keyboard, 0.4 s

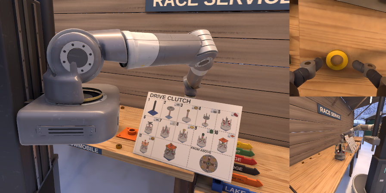R 255 465 997, -2 100 0, -96 -2 28, 63, tips 0 -44 171, 30 125 157, 0 42 172, -30 124 157. Base. Camera 496, 1 27 96, 100 -5 0

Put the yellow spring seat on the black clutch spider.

> d1 f17 w1 x13 thumb 0 6 -9 middle 0 -8 -12
